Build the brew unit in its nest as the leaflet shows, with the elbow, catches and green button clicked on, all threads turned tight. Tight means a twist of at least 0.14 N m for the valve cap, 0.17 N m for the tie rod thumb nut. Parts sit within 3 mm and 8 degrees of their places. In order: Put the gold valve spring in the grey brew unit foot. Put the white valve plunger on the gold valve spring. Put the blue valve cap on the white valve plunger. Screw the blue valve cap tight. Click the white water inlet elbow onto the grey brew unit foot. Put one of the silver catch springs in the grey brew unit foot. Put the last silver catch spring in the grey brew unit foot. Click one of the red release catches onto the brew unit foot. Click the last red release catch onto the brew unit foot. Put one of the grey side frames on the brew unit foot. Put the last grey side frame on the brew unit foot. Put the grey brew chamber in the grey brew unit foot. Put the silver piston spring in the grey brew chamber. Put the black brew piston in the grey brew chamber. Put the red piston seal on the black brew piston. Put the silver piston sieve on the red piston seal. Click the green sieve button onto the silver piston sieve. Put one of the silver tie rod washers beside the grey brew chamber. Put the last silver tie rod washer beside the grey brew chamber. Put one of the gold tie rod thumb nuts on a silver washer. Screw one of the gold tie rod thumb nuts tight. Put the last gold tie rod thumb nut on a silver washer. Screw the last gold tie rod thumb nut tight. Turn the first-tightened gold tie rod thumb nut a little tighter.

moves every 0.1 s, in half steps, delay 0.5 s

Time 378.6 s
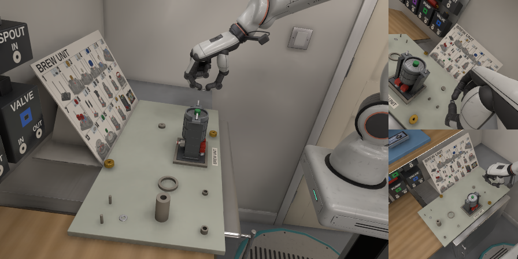C530 R518583451497600501401497487001t524550655i526582657m509563593r486560583l469558575e635481411

R491484400
R492496416
R495512442
R497522474
R500522494
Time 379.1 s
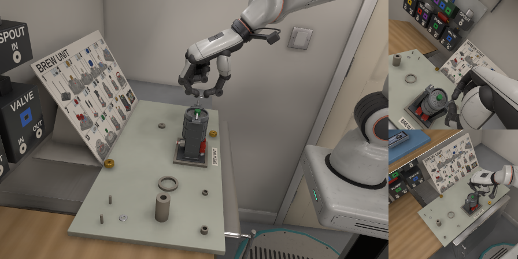C530 R515576420497600502401497487001t524550655i526582657m509563592r486560582l469559574e645481408

hold
R502502502
hold
hold
hold
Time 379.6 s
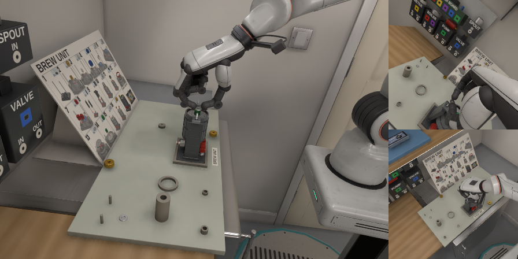C530 R513579407497600501401497487001t525550655i526582657m509563592r486560582l469559574e645481409

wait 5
R502500502
hold
hold
R500498502
hold
R502502502
R504504500
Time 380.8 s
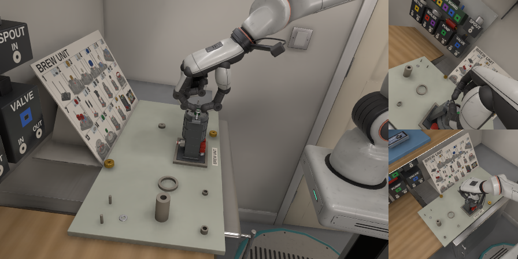C530 R513579407497600501401497487001t525550655i526582657m509563592r486560582l469559574e645481409

R502504500
hold
R500500502
R500500502
R500502502
R498502502
R498502502
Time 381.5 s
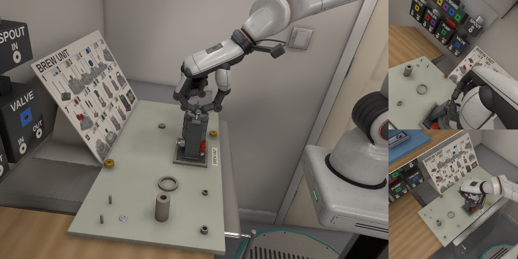C530 R514580407497600501401497487001t525550655i526582657m509563592r486560582l469559574e645481409

R500502502
hold
R502502500
hold
Ri500499500
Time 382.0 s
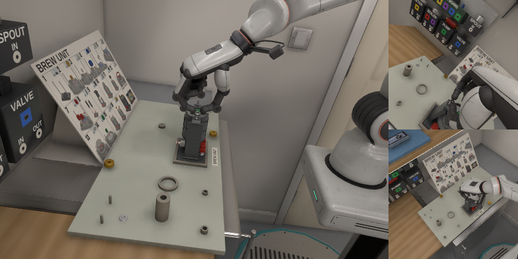C530 R513581407497600501401497487001t525550655i526582657m509563592r486560582l469559574e644481409

Rt500501500
Rt500502500i500499500
Ri500498500
hold
Rt500502500
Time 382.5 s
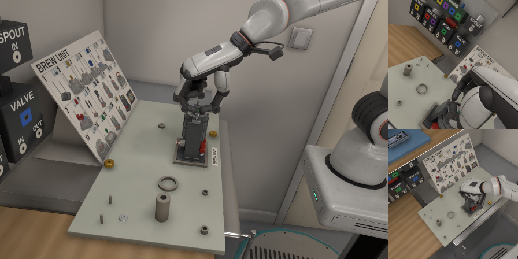C530 R513581407497600500401497487000t525553653i526578655m509563592r486560582l469559574e644481409

hold
Rt500499500i500503500m500500503r500499502l501499502
Rt500494501i499508501m500499510r500497505l502496505
Rt500491501i499510501m500499508r500497510l500498505
Ri499508501l501497505
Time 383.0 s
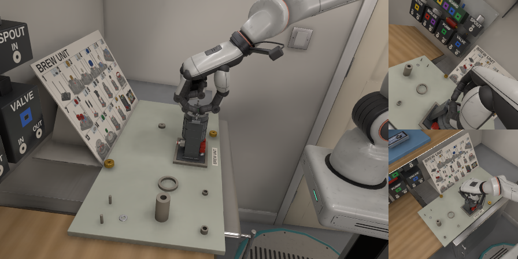C530 R513581407497600500401497487000t525554653i526577656m509563592r486560582l469559574e644481409

Rm500500503r500500506l500500502
Rm500500503r500500503l501500502
Rm500500503l501500502
Rm500500503l501500503
Rm500500503l500500502
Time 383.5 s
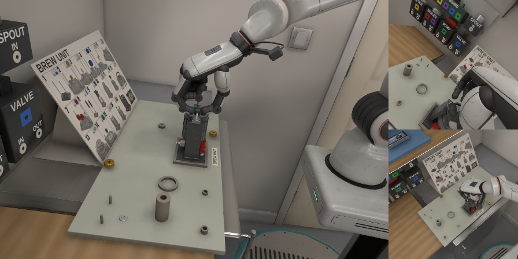C530 R513581407497600500401497487007t525546654i525587657m509562600r486557591l469555580e644481409

Rl500501502
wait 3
R502498500
R502496500
hold
R500496502
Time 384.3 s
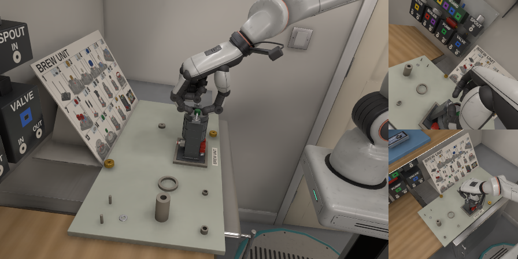C530 R513581407497600501401497487009t525545654i525588657m509561605r486557594l470556585e644481409

R500496500
R493490488500502500500
R485486473500504500500
R469492449500508500500
R456502428500514500500
R448508414500516500500
R444510411500516502500
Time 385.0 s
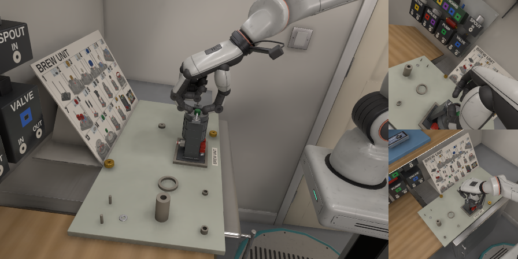C530 R513581407497600501401497487009t525545654i525588657m509561605r486557594l470556585e644481409

R443512409498516502500
R441514403498516502500
R439514401498518502500
R439514403498518502500
R443526409500516502500
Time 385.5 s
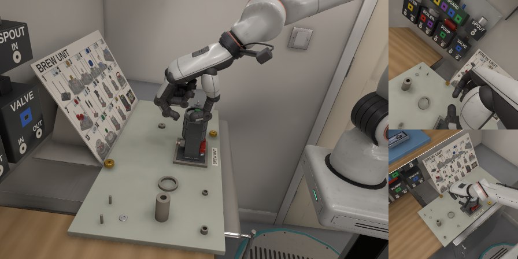C530 R502580390498600502400498498009t525545654i525588657m509561605r486557594l470556585e631481408

R448546416500514502500
R463572440498512502500
R478592467
R491594488498502502500
R500580500
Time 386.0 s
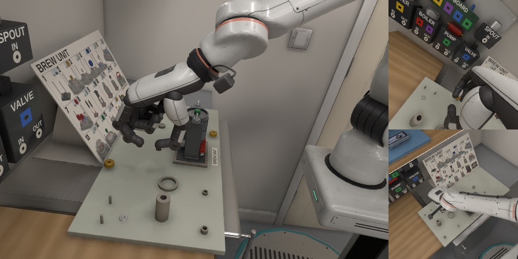C530 R484584363497600502401497515009t525545654i525588657m509561605r486557594l470556585e608487397

R504560504
R504540504
R504520504
hold
R502498502
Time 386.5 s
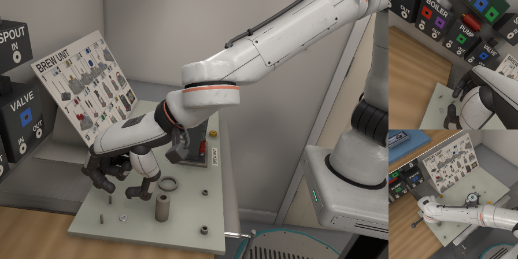C530 R476606351497600503402497522009t525545654i525588657m509561605r486557594l470556585e594495388

hold
hold
hold
hold
R502496504
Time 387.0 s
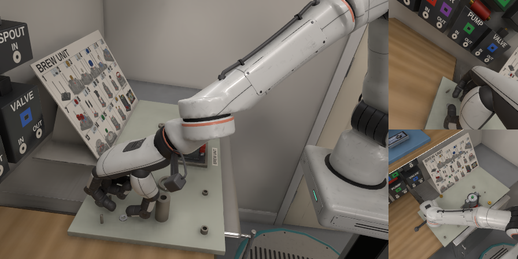C530 R477614351497600502402496522009t525545654i525588657m509561605r486557594l470556585e592497387

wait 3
R506512502
R506526502
R506530502
R504524502
R504514502
hold
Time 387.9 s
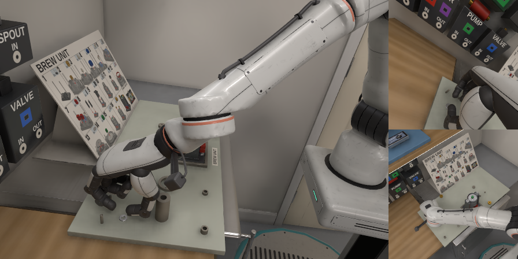C530 R477614351497600502402496522009t525545654i525588657m509561605r486557594l470556585e592497387

R502500502
hold
hold
Rt500505500i500495500
hold
